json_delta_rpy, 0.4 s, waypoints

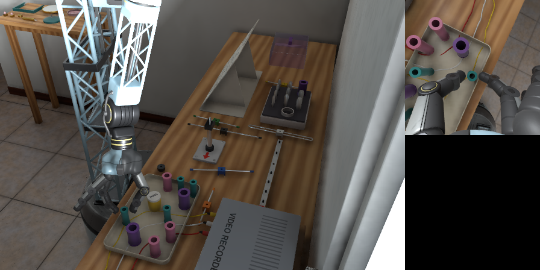R 182 -667 73, 4 -44 -90, -98 -19 5, 29, tips 0 -28 175, 30 124 157, 0 24 178, -30 124 157. Camera 499 -1423 937, -9 79 -61, 99 11 0

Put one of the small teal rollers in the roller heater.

{"arm": {"position": {"x": 0.2, "y": 0.2, "z": -4.7}, "rotation": {"roll": -0.1, "pitch": 0.0, "yaw": 0.0}, "grip": 0.03, "thumb": {"thumb_x": 0.0, "thumb_y": 8.6, "thumb_z": -0.9}, "index": {"index_x": 0.0, "index_y": -6.0, "index_z": 5.0}, "middle": {"middle_x": 0.0, "middle_y": -12.9, "middle_z": -2.7}, "ring": {"ring_x": 0.0, "ring_y": -6.0, "ring_z": 5.0}}}
